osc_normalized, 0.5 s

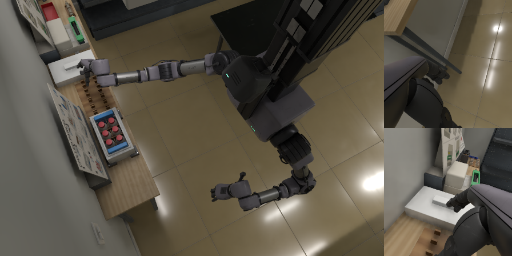R 564 -695 1023, 42 -6 -91, -11 -99 1, 96, tips 15 -12 123, 26 105 124, 5 106 125, -11 40 66, -27 37 59. L 242 203 872, -22 25 -94, -67 66 33, 96, tips 15 12 123, 26 -105 124, 5 -106 125, -16 -106 122, -40 -102 103. Base. Camera 611 253 2369, -26 -27 -93, -84 54 7

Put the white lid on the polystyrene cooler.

[0.000, 0.000, 0.000, 0.000, 0.000, 0.000, -1.00, 0.000, 0.000, 0.000, 0.000, 0.000, 0.000, 0.000, 0.000, 0.000, 0.000, 0.000, 0.000, 0.000, 0.000, 0.000, 0.000, 0.000, 0.000, 0.000, 0.000, 0.000, -1.00, 0.000, 0.000, 0.000, 0.000, 0.000, 0.000, 0.000, 0.000, 0.000, 0.000, 0.000, 0.000, 0.000, 0.000, 0.000, 0.085, -0.789, 0.007]
